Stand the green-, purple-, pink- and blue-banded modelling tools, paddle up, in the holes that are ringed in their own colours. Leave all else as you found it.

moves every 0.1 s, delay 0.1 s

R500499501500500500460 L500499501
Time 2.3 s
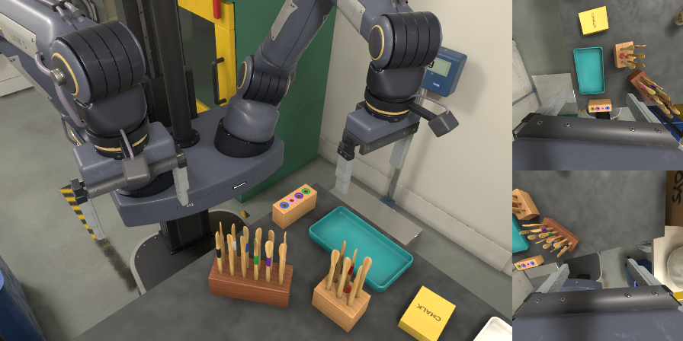C541 R460602346500600500414500448110e403544400 L547609374500600500415500448110e534549451

R502501501501501500460 L503499503
R505505502503503501460 L507500506
R510511502506505501460 L516500512
R516516502510508502460 L525499518
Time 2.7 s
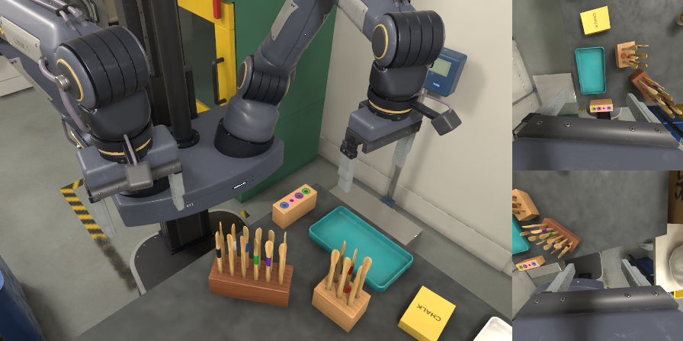C541 R461604346499600503413501451080e404544398 L549609375500600500415500448110e534548452

R523522502514512503460 L533499524
R529528503517514503460 L539500528
R532531503519516504460 L543500531
R533532503519517504469 L545499532
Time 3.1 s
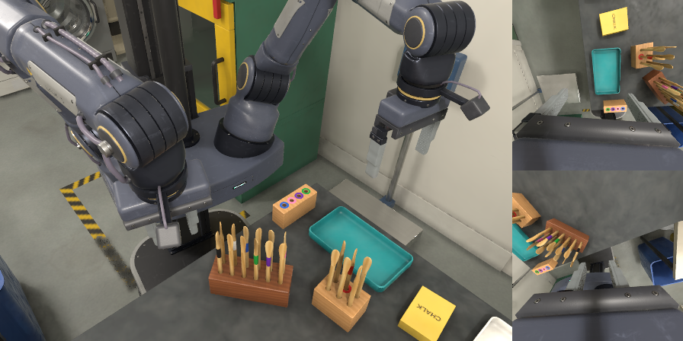C541 R472614346498597525406506467034e414548387 L563609385500600500415500448110e538548459

R534531503519517504500 L545499532
R533531503520516503500 L544499532
R534531502520517503500 L544499532
R534531502519517504500 L544499532
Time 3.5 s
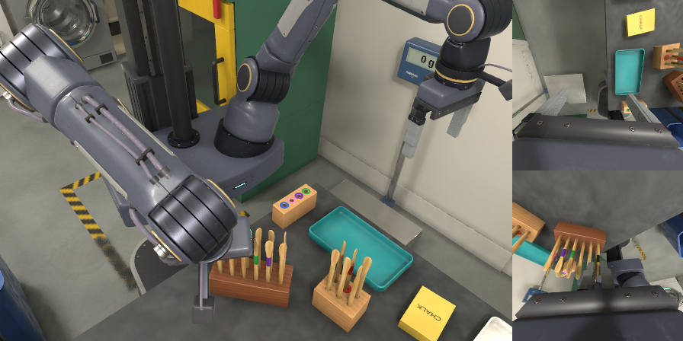C541 R486627347501586551400506492011e428559373 L582609398500600500415500448110e541548465

R530528502517515503500 L540499529
R525525502515512502500 L535499526
R516520503510508501500 L527499520
R508517504 L518500514
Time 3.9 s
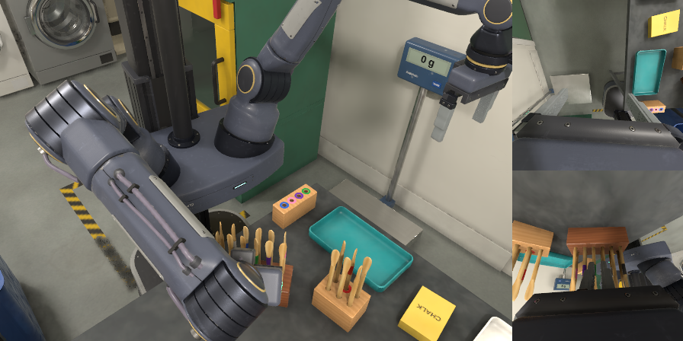C541 R498638347509572569401500513011e439573362 L598609409500600500415500448110e545549468

R502511504 L509500508
hold
R499501501500501500500
R499499500
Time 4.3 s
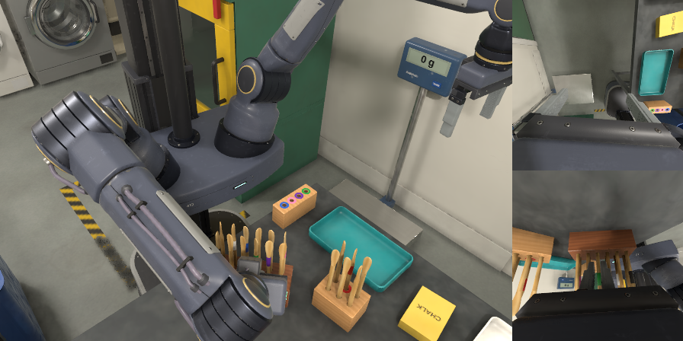C541 R499642349510571570401500515011e440577360 L602609412500600500415500448110e547550468

hold
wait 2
R498498501 L498498501
hold
hold
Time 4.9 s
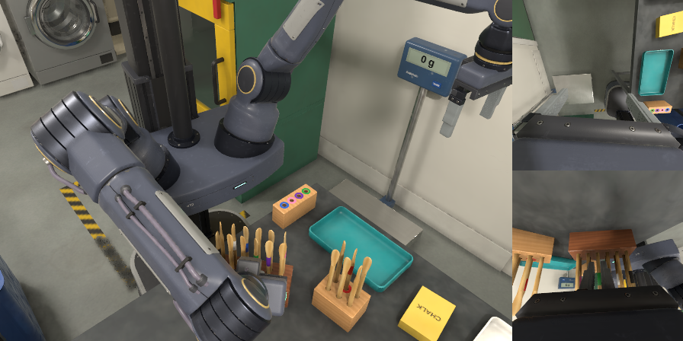C541 R499642348511571570401500515011e440576361 L602609412500600500415500448110e547550468

hold
R500503504
R500507508
R501510512
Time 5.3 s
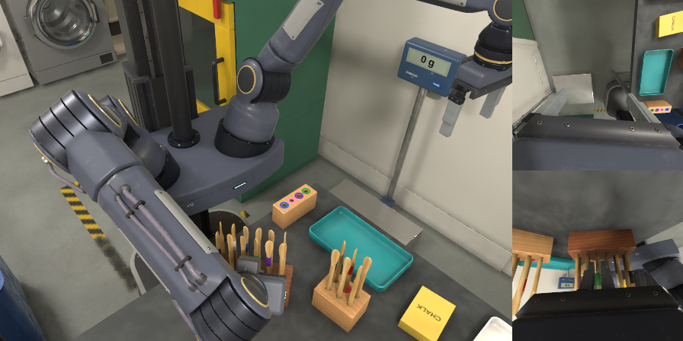C541 R499643349511571570401500515011e440576361 L602609412500600500415500448110e547550468

R501511513
R501510512
R501508510
R500505506
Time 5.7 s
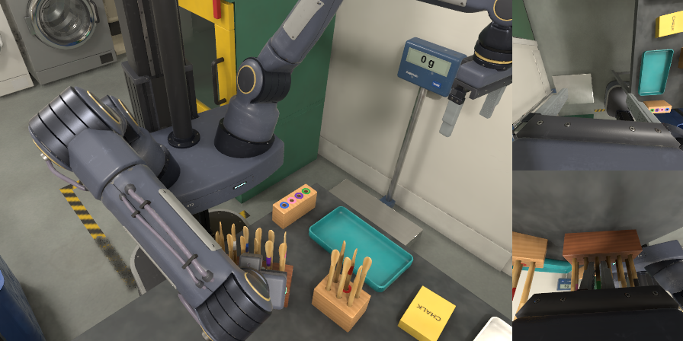C541 R500648354511571570401500515011e439575361 L602609412500600500415500448110e547550468

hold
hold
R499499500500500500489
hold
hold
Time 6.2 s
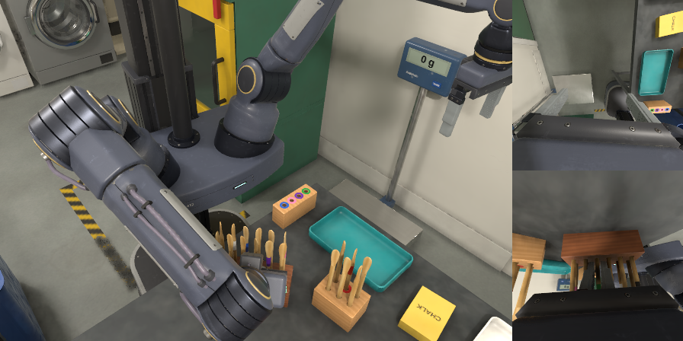C541 R500648355511571570401500515011e439575361 L602609412500600500415500448110e547550468

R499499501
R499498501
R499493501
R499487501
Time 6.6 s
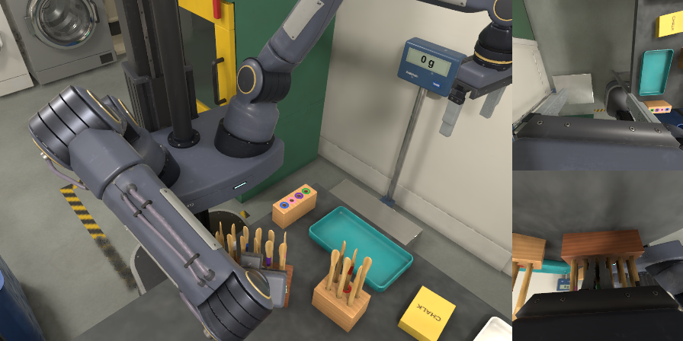C541 R500648355511571570401500515006e439575361 L602609412500600500415500448110e547550468

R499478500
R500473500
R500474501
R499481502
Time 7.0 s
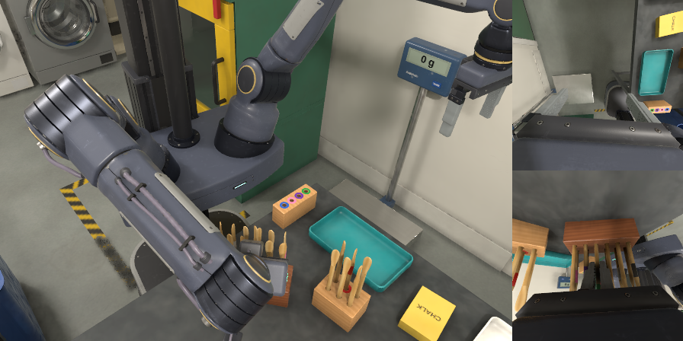C541 R500639355511571570401500515007e438572363 L602609412500600500415500448110e547550468

R499490501 L499499500
hold
hold
hold
R499493501
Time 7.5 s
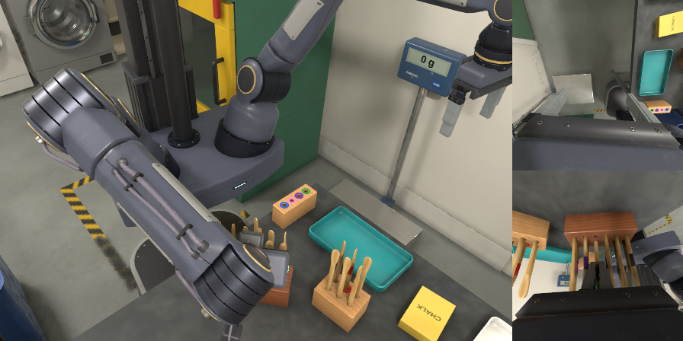C541 R500636355511571570401500515006e438570364 L602609412500600500415500448110e547550468

R499485501
R499473501
R499464501
R499454500
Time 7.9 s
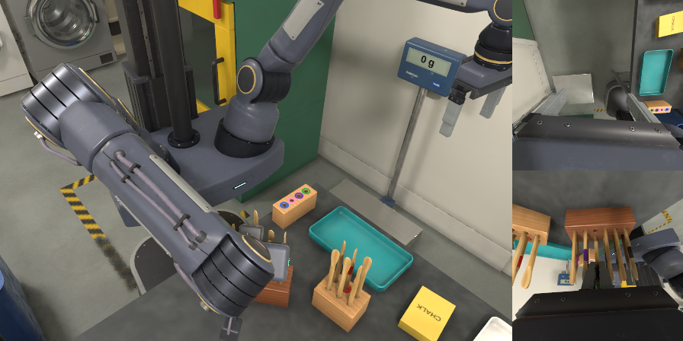C541 R500630355511571570401500515006e437569366 L602609412500600500415500448110e547550468

R500448502500499500500
R504451511500497500500
R509461522500495500500
R515480536500492500500
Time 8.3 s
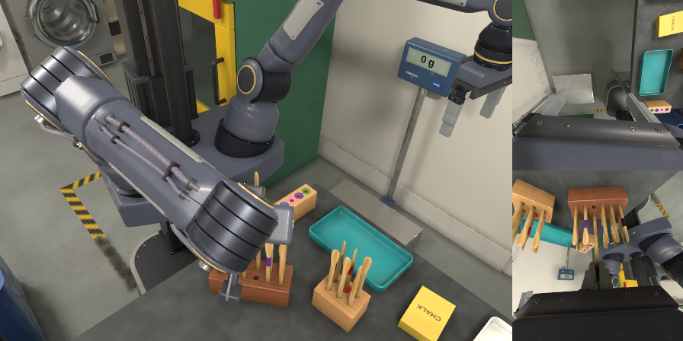C541 R500611356510571570401500514006e438565369 L601609412500600500415500448110e547550468

R520500544500490500500
R522516547501488500500
R520522544501488500500
R520525545500488500500
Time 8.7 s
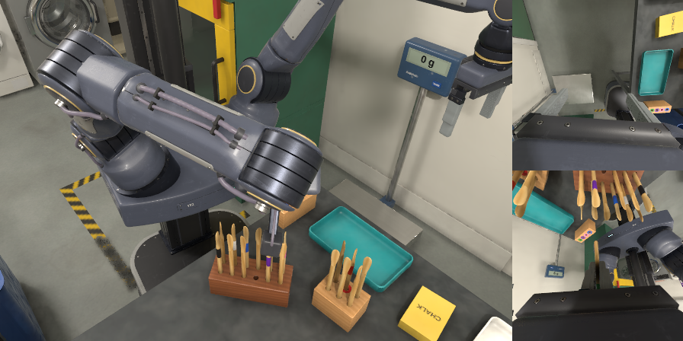C541 R508608372500571570400500500006e443562374 L602609412500600500415500448110e547550468

R520525545499488500500
R519525543500488499500e524509505
R519525543500488499500e526511505
R519524542500489500500
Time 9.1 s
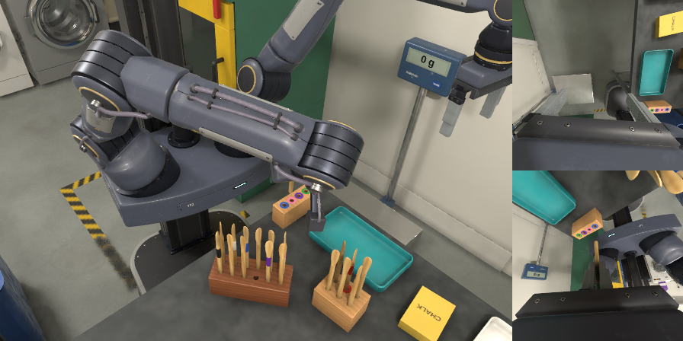C541 R517619391487571569402500482006e452564377 L602609412500600500415500448110e547550468

R519524543500489500500
R516524536500490500500
R512522526500492499500
R506520515
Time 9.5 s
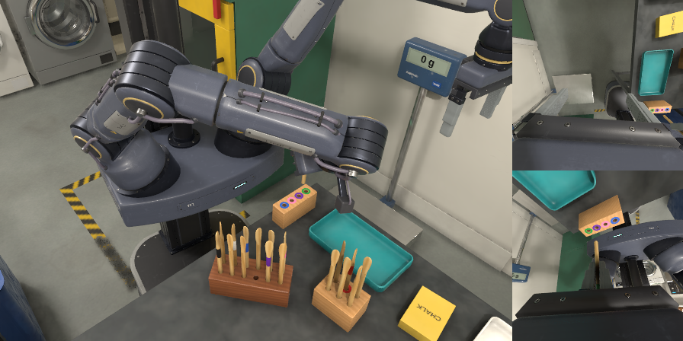C541 R525629407476571567406499467006e464569381 L602609412500600500415500448110e547550468

R501516506
R499508500500500500500
hold
hold
